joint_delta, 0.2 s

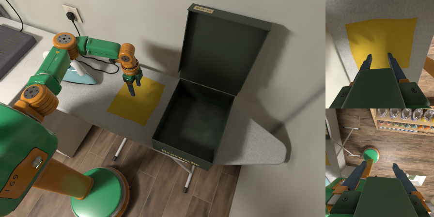R joints 154 23 -129 60 -38 115 -152, 336 -181 1278, 0 0 -100, 0 -100 0, 80. L joints 96 114 -106 96 86 -80 -16, 185 473 946, -1 0 -100, 2 -100 0, 47. Torso joints 867. Camera 521 52 1722, -21 43 -88, 92 40 -2

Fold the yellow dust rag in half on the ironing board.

L500501501502500499501500
